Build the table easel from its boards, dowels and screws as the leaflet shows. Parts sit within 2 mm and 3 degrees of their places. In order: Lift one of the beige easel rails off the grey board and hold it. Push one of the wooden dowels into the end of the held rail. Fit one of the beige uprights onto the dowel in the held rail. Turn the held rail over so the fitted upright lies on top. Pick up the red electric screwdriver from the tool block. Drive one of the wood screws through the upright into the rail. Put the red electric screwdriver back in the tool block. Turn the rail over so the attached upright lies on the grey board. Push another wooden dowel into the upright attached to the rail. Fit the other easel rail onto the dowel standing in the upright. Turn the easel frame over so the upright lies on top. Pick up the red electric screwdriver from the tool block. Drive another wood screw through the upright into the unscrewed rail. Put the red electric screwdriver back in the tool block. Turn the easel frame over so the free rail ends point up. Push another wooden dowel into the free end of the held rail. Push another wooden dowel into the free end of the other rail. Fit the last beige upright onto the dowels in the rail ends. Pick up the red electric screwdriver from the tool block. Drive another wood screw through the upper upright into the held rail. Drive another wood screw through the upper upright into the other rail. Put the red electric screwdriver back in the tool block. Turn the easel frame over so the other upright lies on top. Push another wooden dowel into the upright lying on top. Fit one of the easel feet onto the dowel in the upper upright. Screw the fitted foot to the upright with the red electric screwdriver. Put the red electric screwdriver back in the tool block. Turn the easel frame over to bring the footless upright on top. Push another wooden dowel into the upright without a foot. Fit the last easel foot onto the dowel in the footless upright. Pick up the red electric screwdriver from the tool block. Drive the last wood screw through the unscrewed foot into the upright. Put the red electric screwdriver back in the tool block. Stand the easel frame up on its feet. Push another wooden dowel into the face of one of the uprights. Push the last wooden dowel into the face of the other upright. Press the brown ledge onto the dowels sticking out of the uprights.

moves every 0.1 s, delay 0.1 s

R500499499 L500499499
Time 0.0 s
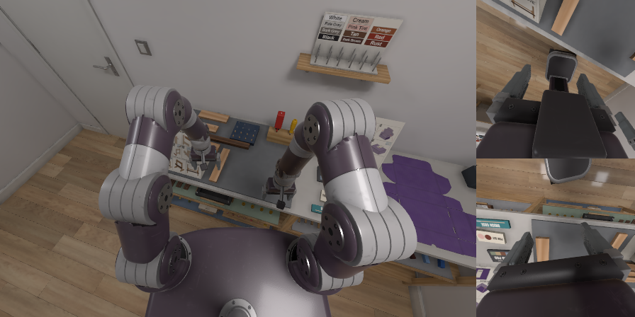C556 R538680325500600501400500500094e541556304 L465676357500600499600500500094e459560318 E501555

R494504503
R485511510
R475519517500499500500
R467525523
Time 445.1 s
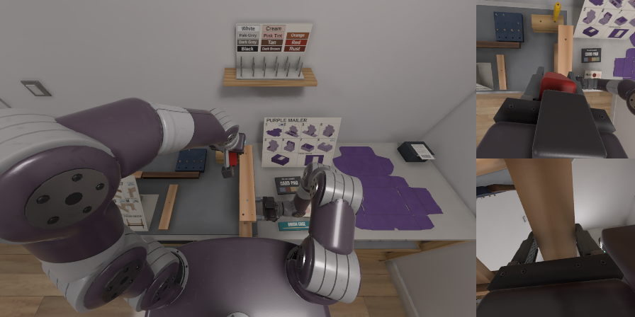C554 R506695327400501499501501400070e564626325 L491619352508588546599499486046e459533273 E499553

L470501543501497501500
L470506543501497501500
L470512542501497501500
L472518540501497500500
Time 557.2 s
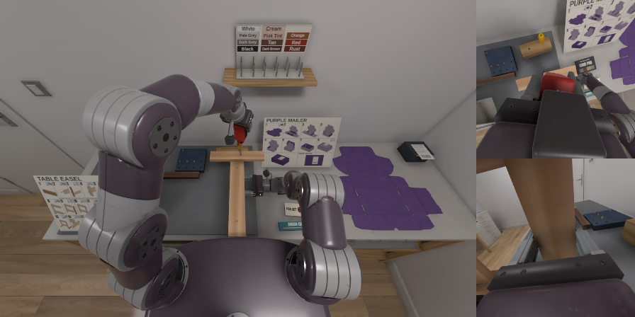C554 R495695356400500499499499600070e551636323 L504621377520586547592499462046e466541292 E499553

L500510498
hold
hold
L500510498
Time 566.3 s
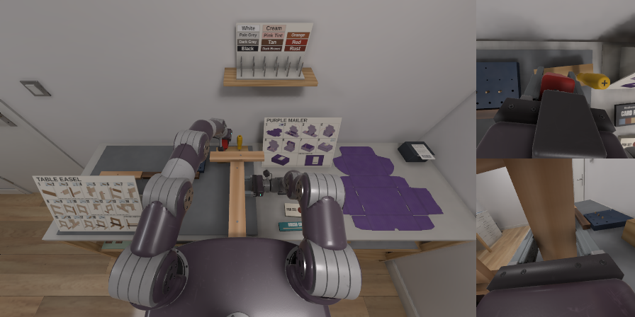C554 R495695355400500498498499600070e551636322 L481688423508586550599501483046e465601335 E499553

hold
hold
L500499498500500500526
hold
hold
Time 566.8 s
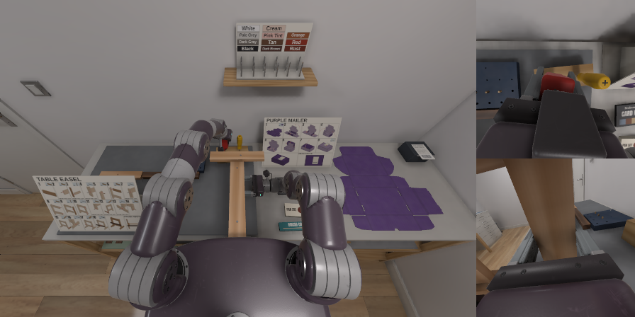C554 R495695355400500498498499600070e551636322 L481688423508586550599501483069e465601335 E499553

L499500498
L499492498
L499479498
L499464498
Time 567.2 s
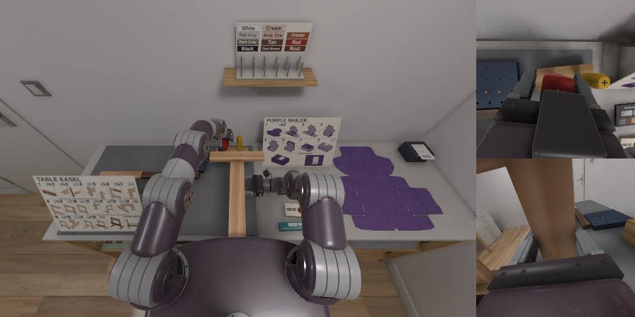C554 R495695355400500498498499600070e551636321 L481685423508586550599501483072e465597334 E499553

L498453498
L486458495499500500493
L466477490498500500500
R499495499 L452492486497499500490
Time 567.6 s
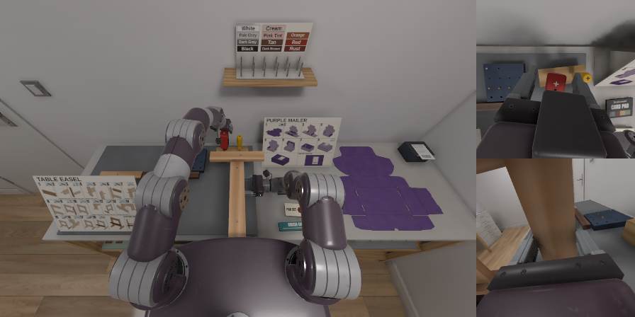C554 R495695355400500498498499600070e550636322 L476669422508586550599501483065e460584331 E499553

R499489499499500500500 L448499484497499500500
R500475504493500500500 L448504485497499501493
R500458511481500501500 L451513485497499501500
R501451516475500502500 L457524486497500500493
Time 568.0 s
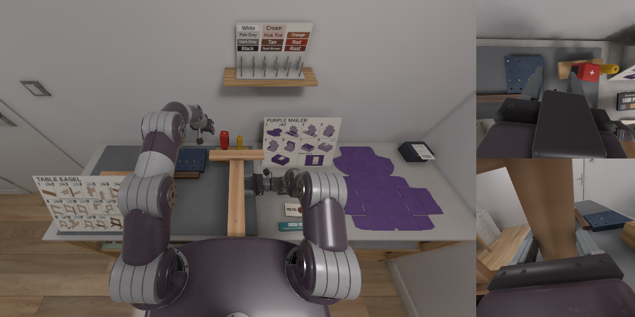C554 R495689357400502499499506600070e551626323 L454670416507589546599500484051e449580330 E499553

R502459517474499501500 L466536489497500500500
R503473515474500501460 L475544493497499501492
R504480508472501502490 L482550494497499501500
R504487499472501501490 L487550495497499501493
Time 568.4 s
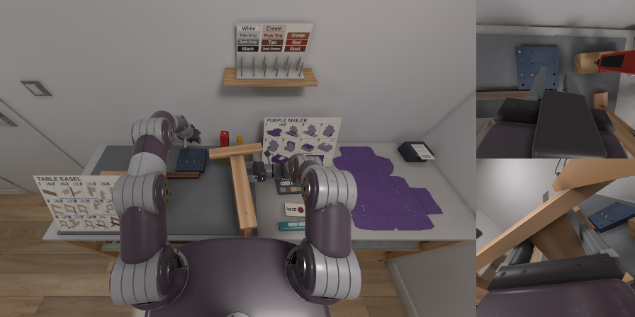C554 R496674363400500498498543590087e552616326 L441687412507591541599499484035e442593333 E499553

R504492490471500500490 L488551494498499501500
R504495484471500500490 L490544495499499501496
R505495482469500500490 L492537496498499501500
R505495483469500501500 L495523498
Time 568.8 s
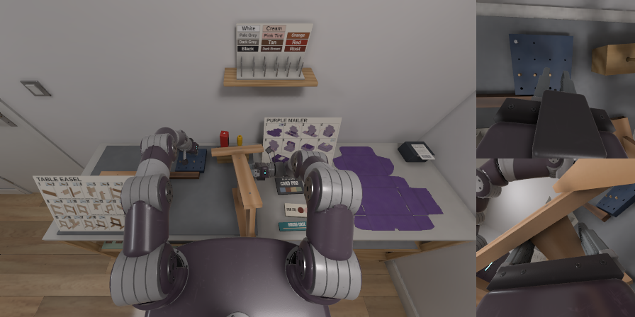C554 R498671360400500499500574567086e553611326 L436708410506593537599499486024e440611335 E499553

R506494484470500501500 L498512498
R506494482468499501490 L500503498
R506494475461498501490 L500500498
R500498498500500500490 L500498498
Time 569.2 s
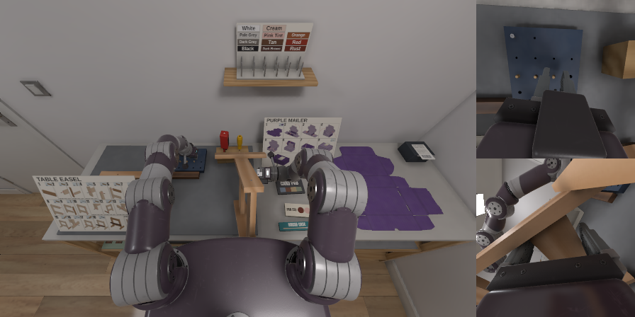C554 R500670357400500502502586551088e555609325 L434713409505593537599500486024e439614335 E499553

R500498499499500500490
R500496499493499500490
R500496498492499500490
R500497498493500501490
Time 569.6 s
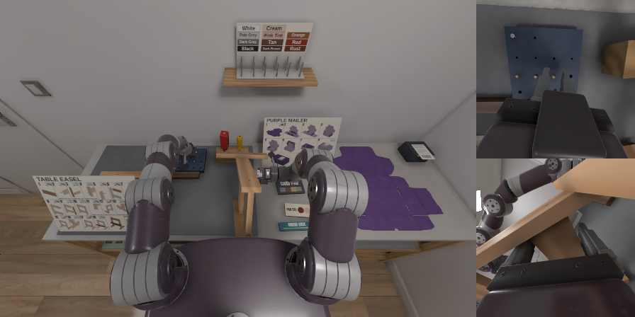C554 R500671358400501502502584555084e555609325 L434713409505593537599500486024e439614335 E499553

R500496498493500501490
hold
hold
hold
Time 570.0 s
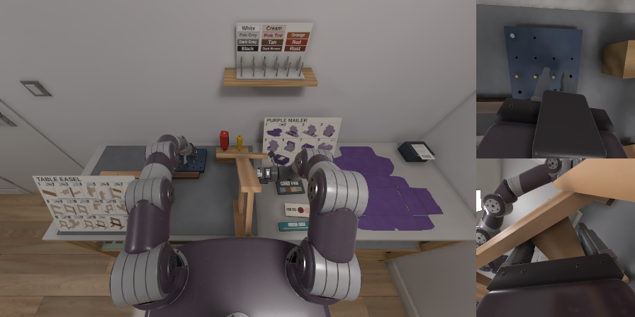C554 R500670358400501502502584555084e555609325 L434713409505593537599500486024e439614335 E499553

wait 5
R500497497495500501500
R500497497497500501500
R500497497500500501500
R500497497503500500500
R500497498504500500500
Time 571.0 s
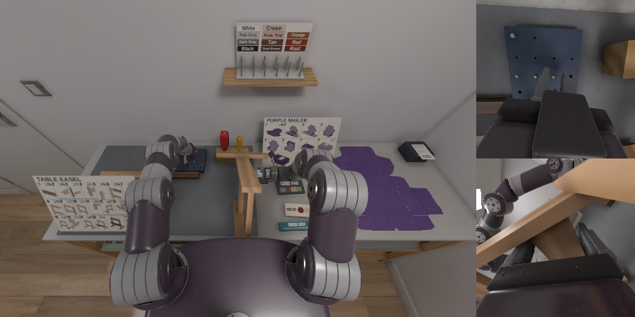C554 R500670357400501502502581558083e555609325 L434713409505593537599500486024e439614335 E499553

R500496499503500501500
R500497499502500501500
R500497499501500501500
R500497499502500501500
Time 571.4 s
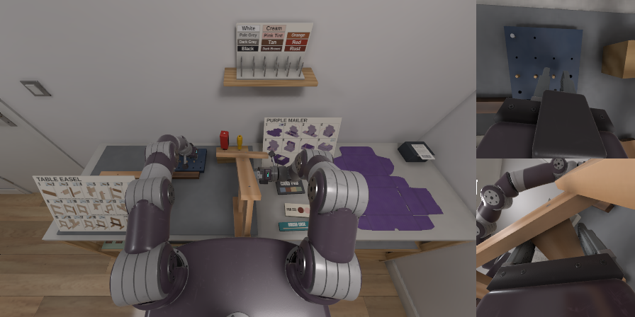C554 R500670358400500502501575566083e555609324 L434713409505593537599500486024e439614335 E499553

R500497498502500500500
R500497498503500500500
R500497498503500501500
R500497499501500501490
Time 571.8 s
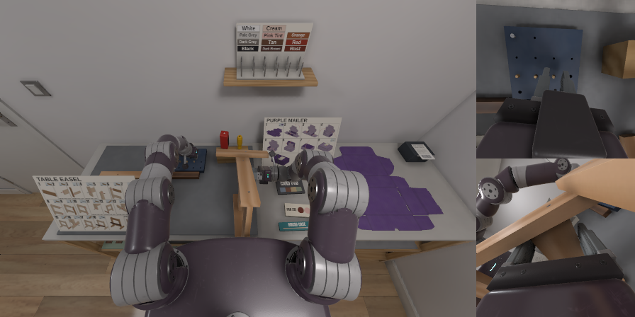C554 R500670358400500502501568573082e555609324 L434713409505593537599500486024e439614335 E499553

R500497499500500500500
hold
R500497498498500501500
hold
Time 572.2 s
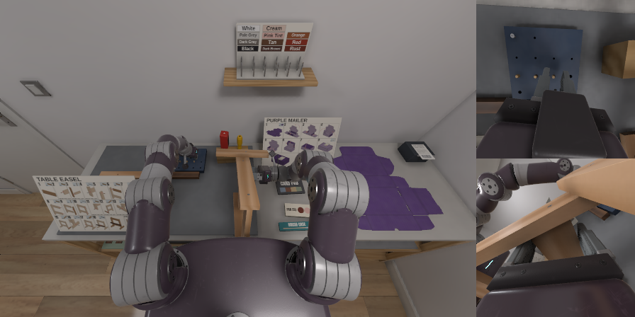C554 R500670358400500502501565576081e555609324 L434713409505593537599500486024e439614335 E499553

hold
hold
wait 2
R501497498
hold
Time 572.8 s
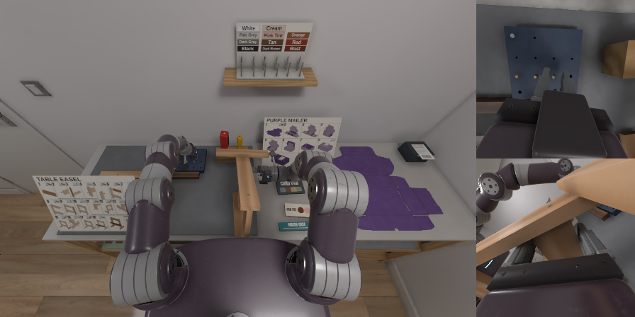C554 R500670358400500502501565576081e555610324 L434713409505593537599500486024e439614335 E499553

hold
hold
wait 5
L500504499
L499509499
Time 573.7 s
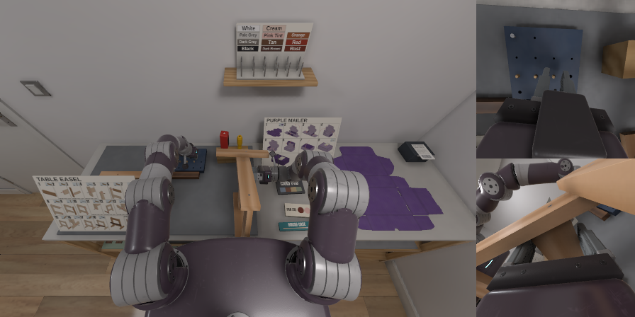C554 R500670358400500502501565576081e555610324 L434714410505593537599500486024e439615335 E499553

L499511499
L499511499
L500509499
L500505499
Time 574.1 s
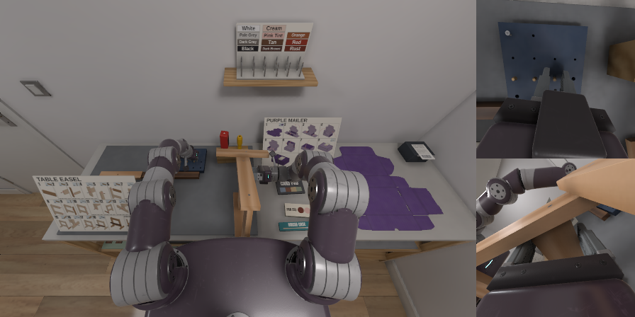C554 R500670358400500502501565576081e555609324 L434719410505593537599500486024e439621335 E499553

L500502499
L500500498
hold
hold
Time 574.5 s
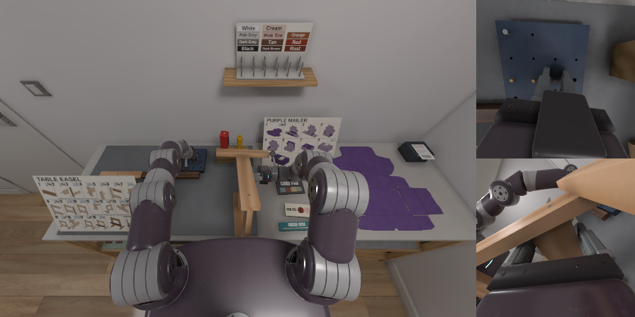C554 R500670358400500502501565576081e555609324 L434720410505593537599500486024e439622335 E499553

hold
L500499498500500500476
hold
L500498499
hold
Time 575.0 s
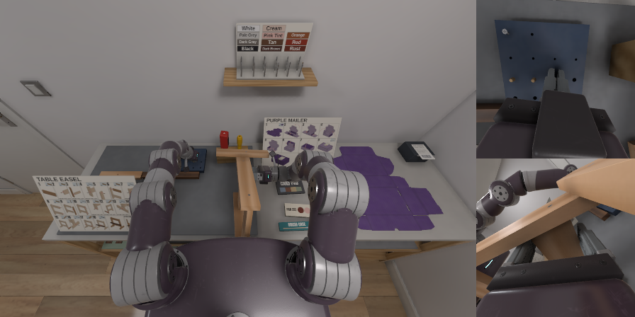C554 R500670358400500502501565576081e555610324 L434721410505593537599500486006e439622335 E499553

hold
hold
L500492498
L500484498
L500473496
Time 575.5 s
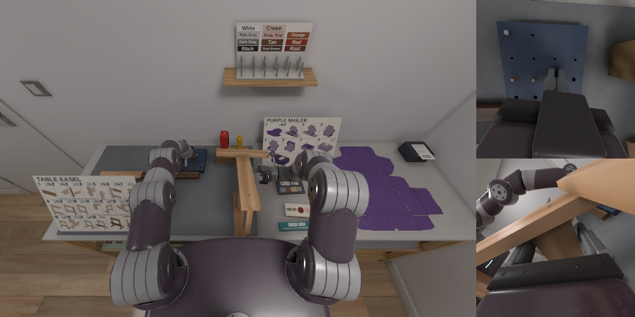C554 R500670358400500502501565576081e555610324 L434717410505593537599500486006e439619335 E499553

L500464493500501500500
L500459483499504500500
L500458472499506500500
L499458466499506499500
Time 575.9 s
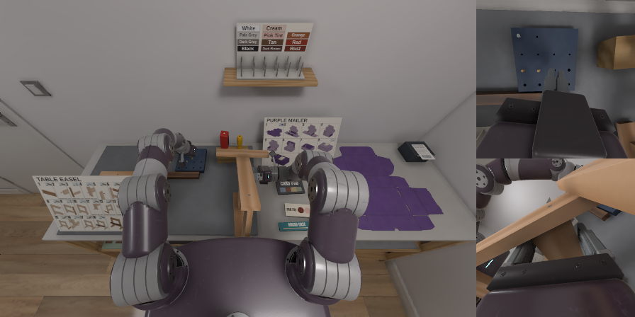C554 R500670357400500502501565576081e555610324 L434701403506592538598501481006e438597332 E499553

L499459465499506499500
L499459466499507500500
L499460466499507500500
L499460466499507499500
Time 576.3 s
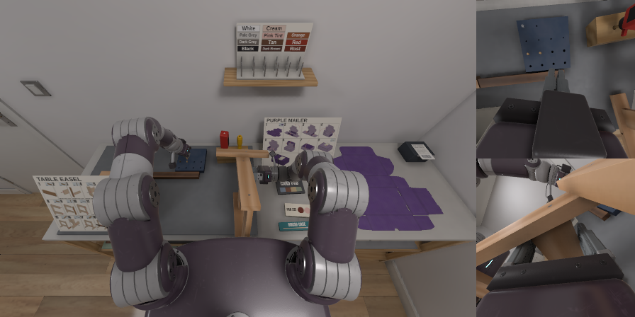C554 R500670358400500502501565576081e555610324 L433683390510592537596501472006e437577322 E499553

L499460466499507499500
L499460466499507500500
L499459466499507500500
L499459466499507500500
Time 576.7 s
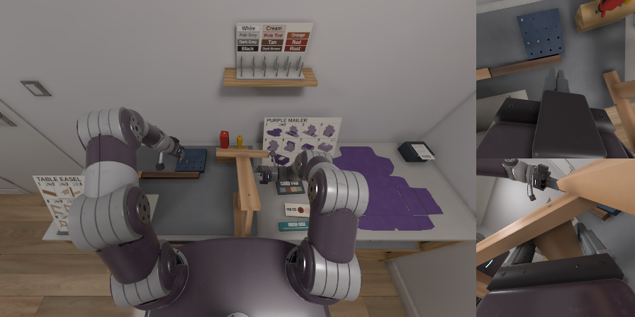C554 R500670358400500502501565576081e555610324 L433665376514592536593501462006e437560308 E499553

L499461467499507500500
L499468472499506500500
L499476479499504500500
R500497499 L500485487499503500500
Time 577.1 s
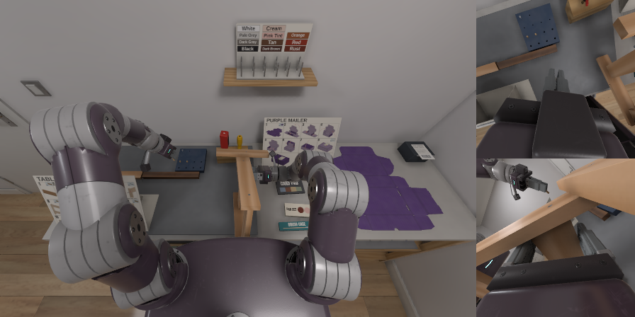C554 R500670358400500502501565576081e555610325 L432651365517592534589501455006e439549296 E499553

L500492493
hold
hold
hold
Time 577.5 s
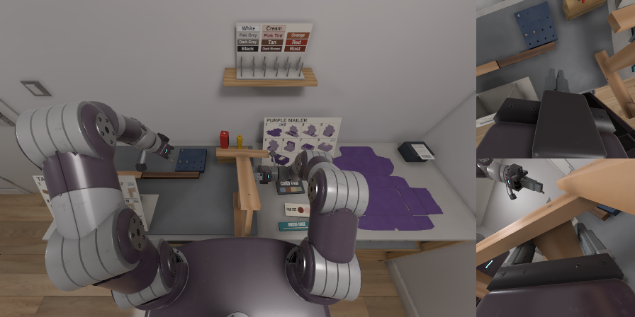C554 R500670358400500502501565576081e555610324 L432649363517593533589500454006e439548294 E499553

R500497499
R500497501 B497500500
R500497505 B494500500
R500497506 B491500500
R500497507 B490500500
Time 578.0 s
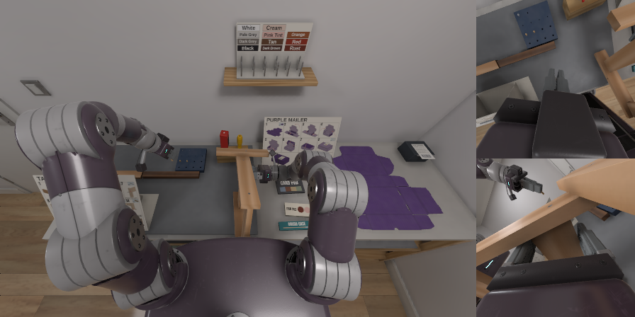C554 R500670359400500502501565576081e555610324 L432649363517593533589500454006e439548293 E499553

R500497510 B488501500
R500497513 B486501500
R500497514 B485500500
R500497512 B486500500
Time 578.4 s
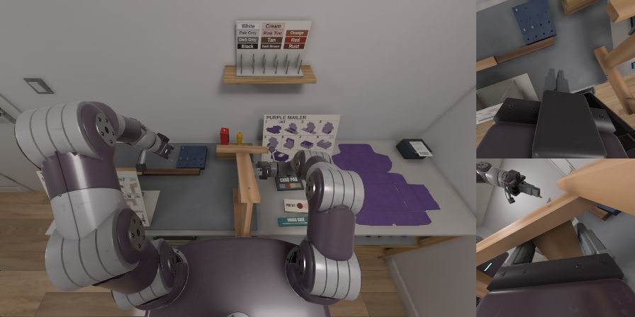C554 R500670365400500501501566576081e554613326 L432649363517593533589500454006e439548293 E499553

R501497511 B487500500
R501497511 B488500500
R500497510 B489501500
R500498507 B492501500
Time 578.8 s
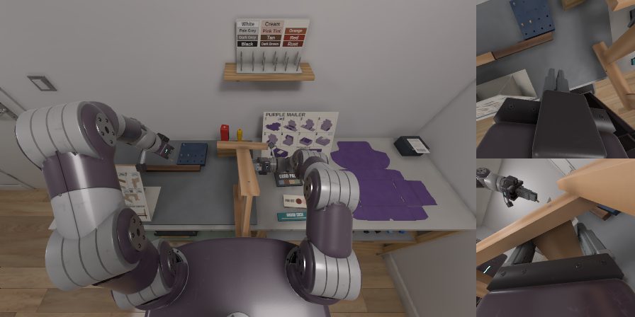C554 R500670371400500502501566576081e554616328 L432649363517593534589500454006e439548294 E499553

R500497504 B495500500
hold
hold
hold
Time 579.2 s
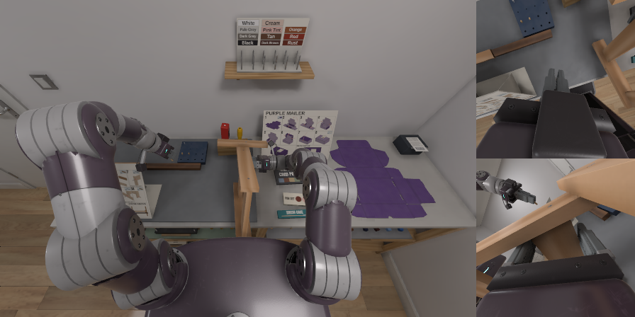C554 R500670373400500502501565576081e554616329 L432649363517593534589500454006e439548294 E499553

hold
hold
hold
L500500498
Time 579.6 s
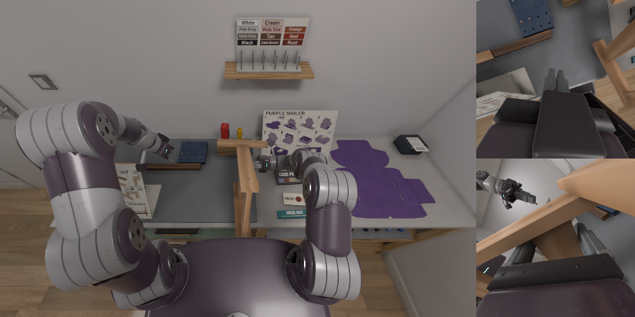C554 R500670373400500502501565576081e554616329 L432649363517593533589500454006e439548294 E499553

R500496499e500499500 L500504499e500506502
Re500500500 L500509499e500511501
Re500501499 L500512499e500515501
Re500501499 L500514498e500516501
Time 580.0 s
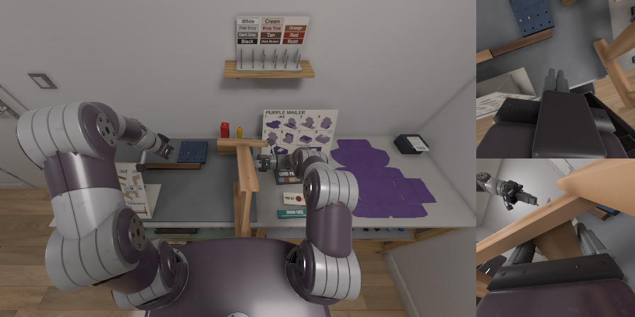C554 R500667373400500502502565576081e554613328 L432649363517593533589500454006e439550294 E499553

Re500501499 L500516498e500517502
Re500502499 L500516499e500517502
Re500502499 L501516499e500517502
R500498499e499503498 L501514498e500515501
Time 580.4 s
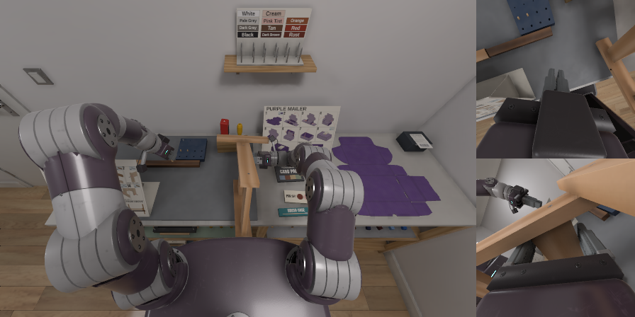C554 R500660373400500502502565576081e554607328 L432650363517593533589500454006e439550294 E499553

Re499503498 L500510498e500513500
Re500502499 L500505498e500509499
L500501498
R501497498
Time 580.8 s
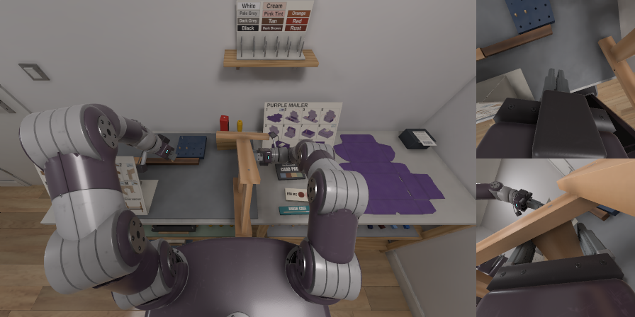C554 R500656373400500502502565576081e554604327 L432650363517593533589500454006e439549294 E499553

Re500500500 Le500501502
hold
hold
hold
hold
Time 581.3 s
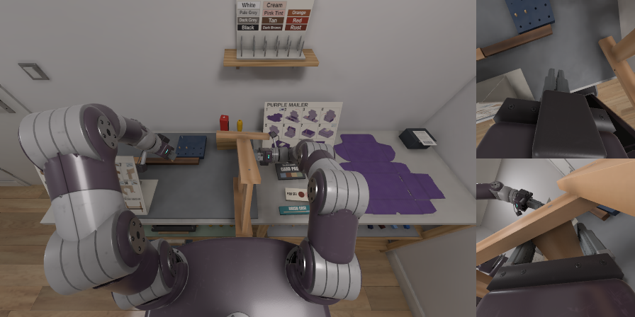C554 R500656373400500502501565576081e554604327 L432650363517593533589500454006e439549294 E499553

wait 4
R499496503496500499500
R499496507494501497500
R499496511492501495500
R499495513491501495500
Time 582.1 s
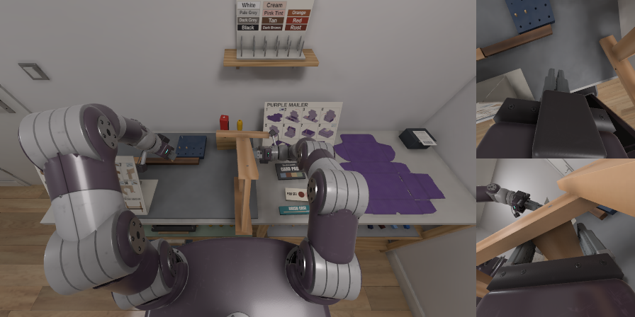C554 R500655376400505503506568573081e553602328 L432650363517593533589500454006e439549294 E499553

R500496514488501497500
R502499512485500499500
R503501509484500500500
R504501507485501500500
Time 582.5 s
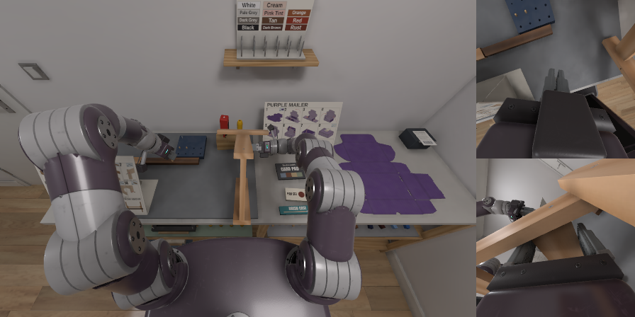C554 R500656382400509501508580560080e553604330 L432650363517593533589500454006e439549294 E499553

R504502504485501500490
R503504501484500501500
R502506498484500501500
R502507496484500501500
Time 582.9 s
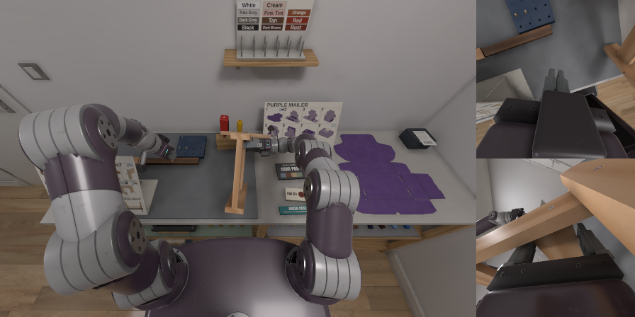C554 R502659384401510500509590542079e554608332 L432650363517593534589500454006e439549294 E499553

R502508495485500501500
R502510494486500501500
R501511494485501501500
R501512493485501501500
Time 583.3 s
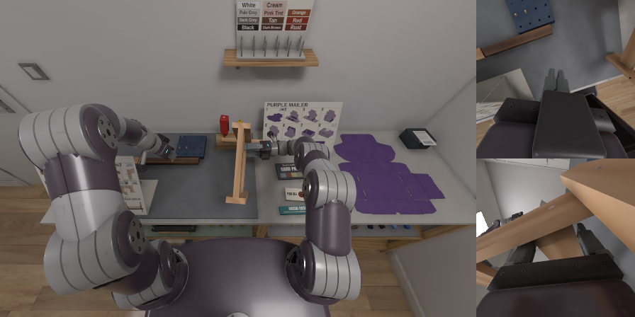C554 R502665382401510498509597523079e555612333 L432650363517593533589500454006e439549294 E499553

R501512494486500501500
R500513494486500501500
R500513494486500501500
R500512495487500501500
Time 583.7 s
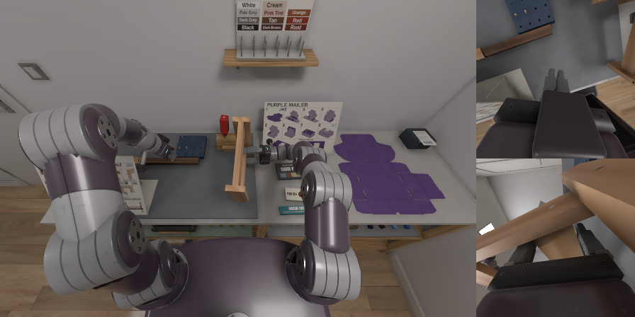C554 R502672380401510496509599505078e555618334 L432650363517593533589500454006e439549294 E499553

R500510496489500501500
R500506496491501501490
R500502497494501501500
R500499498496500501500
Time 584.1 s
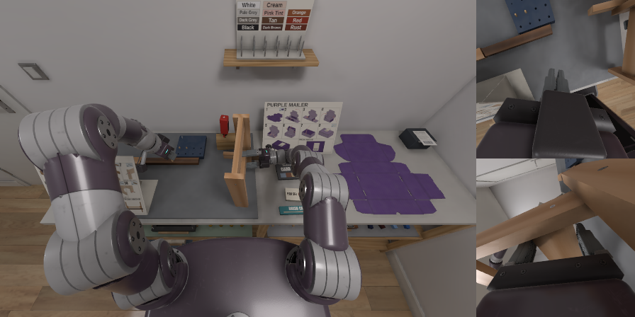C554 R502676379401509496510599494076e555622334 L432650363517593533589500454006e439549293 E499553

hold
R500496498498500501490
R500496498498500501490
R500496498498500502490
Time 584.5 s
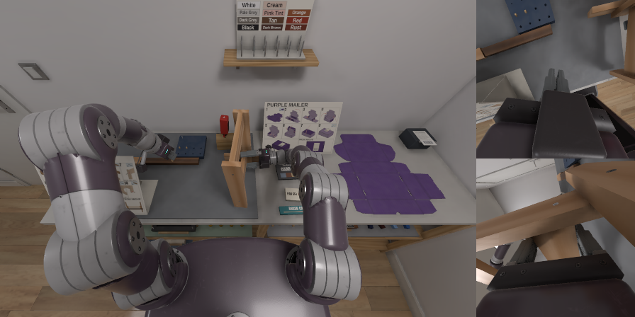C554 R502676379401510495510599493073e555622334 L432650363517593533589500454006e439549293 E499553

hold
hold
R500497499499500501490
hold
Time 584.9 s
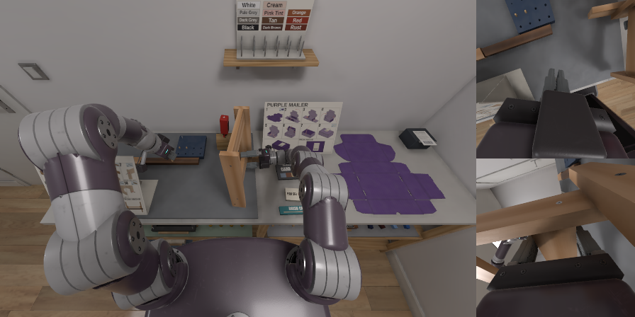C554 R502676379401509495509599493070e555622334 L432650363517593533589500454006e439549293 E499553

hold
hold
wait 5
R501500495500500503500
R502504491501500505500
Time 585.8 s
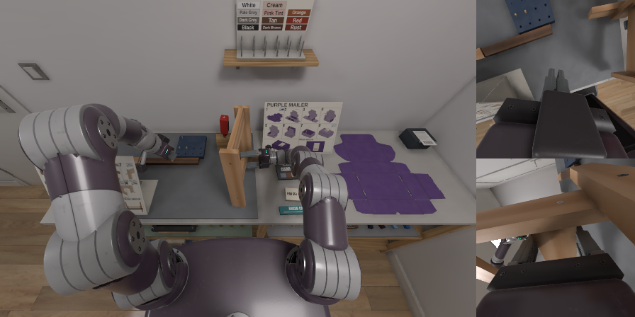C554 R502677379400509495509599494070e555623334 L432650363517593533589500454006e439549293 E499553

R503509489502500506500
R502511489501500506500
R501512492500500504500
R501512496499501502500
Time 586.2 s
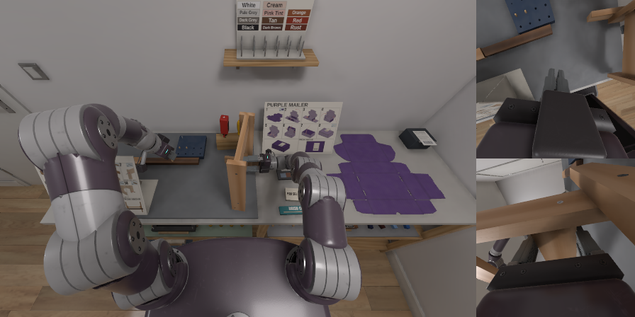C554 R503682375400500495500600499070e556632332 L432650363517593533589500454006e439549294 E499553

R500511497498501501500
R500509498
R500506499
R500503499
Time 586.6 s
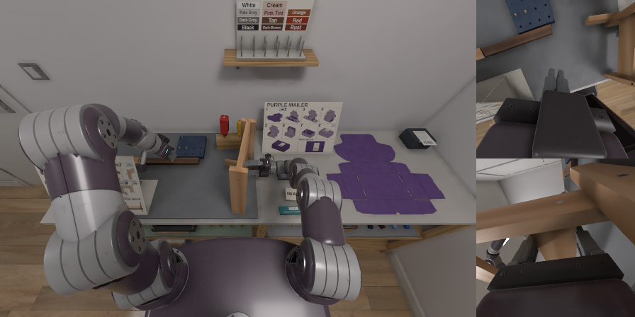C554 R504688375400500495500600499070e556638331 L432650363517593533589500454006e439549294 E499553

R500501498
R500499498
R500499498
hold
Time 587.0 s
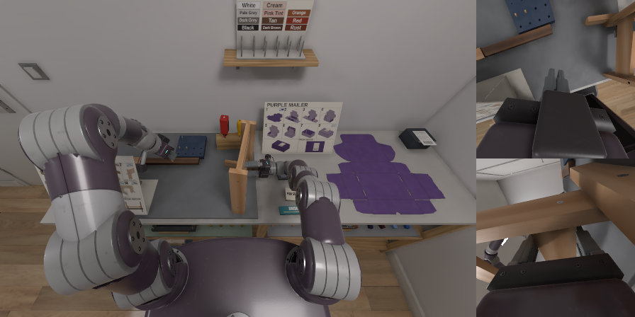C554 R504689375400500495500600500070e556639331 L432650363517593534589500454006e439549294 E499553

hold
hold
hold
hold
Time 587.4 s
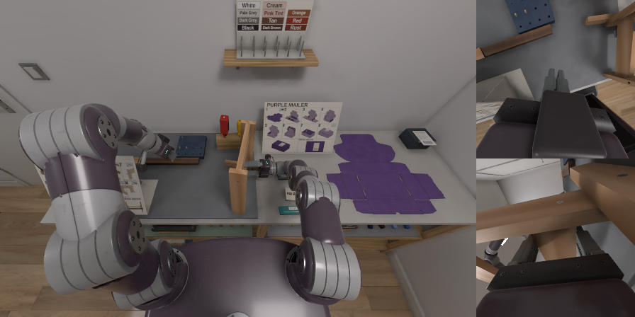C554 R504689375400500495500600500070e556639331 L432650363517593534589500454006e439549294 E499553

hold
hold
hold
R500497499498500501500
